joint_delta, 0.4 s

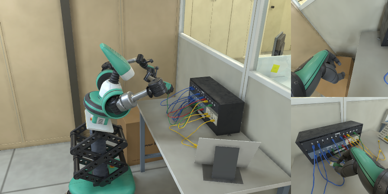R joints 139 25 -102 120 -118 88 -24, 540 22 970, 49 43 -76, 70 -72 4, 0, tips 17 37 124, 17 59 125, 7 45 63, -10 43 56, -22 41 51. L joints 107 88 -63 129 -109 93 -99, 490 345 962, 14 -17 -98, -76 -65 0, 14, tips 15 -27 124, 15 -68 126, 6 -43 74, -10 -40 66, -21 -39 59. Torso joints 117. Base. Camera -116 -1782 1776, 23 88 -41, 97 -25 0

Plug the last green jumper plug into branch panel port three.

R497330477260581635598499t503523491i502477490m500500500r500500500l501500500 L501500501501501500500501t500500500i500500500m500500500r500500500l500500500 B500500500
